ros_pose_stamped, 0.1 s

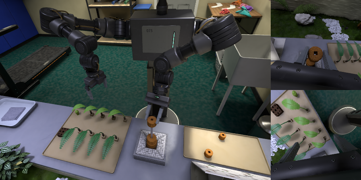R 397 -339 271, 0 0 -100, -92 40 -1, 110. L 569 -8 278, 73 -21 -65, -28 -96 0, 44. Base. Camera 993 24 845, -73 -17 -66, -17 98 -7
right_pose: {position: {x: 0.3971, y: -0.3389, z: 0.2707}, orientation: {x: -0.549, y: 0.835, z: -0.003, w: 0.001}}
right_gripper: {position: 0.1100}
left_pose: {position: {x: 0.5689, y: -0.0084, z: 0.2784}, orientation: {x: 0.900, y: -0.131, z: 0.411, w: 0.057}}
left_gripper: {position: 0.0440}
base: {forward: 0.0000, left: 0.0000, turn_left: 0.000}

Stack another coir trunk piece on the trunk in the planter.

right_pose: {position: {x: 0.3972, y: -0.3388, z: 0.2706}, orientation: {x: -0.549, y: 0.836, z: -0.002, w: 0.001}}
left_pose: {position: {x: 0.5694, y: -0.0087, z: 0.2467}, orientation: {x: 0.900, y: -0.131, z: 0.412, w: 0.057}}
left_gripper: {position: 0.0345}
base: {forward: 0.0002, left: 0.0000, turn_left: 0.000}
